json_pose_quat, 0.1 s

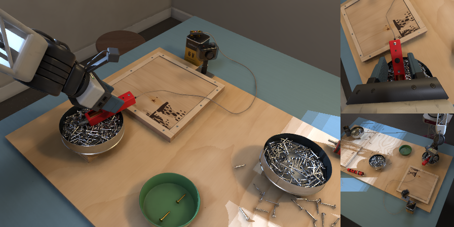R 904 220 114, 64 -20 -74, -29 -96 0, 48. Camera 571 -215 601, 57 42 -70, 64 -77 6
{"arm": {"position": [0.904, 0.220, 0.114], "rotation": [0.053, 0.923, -0.136, 0.356], "gripper": 0.048}}

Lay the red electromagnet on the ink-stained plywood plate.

{"arm": {"position": [0.907, 0.219, 0.097], "rotation": [0.058, 0.921, -0.139, 0.359], "gripper": 0.008}}
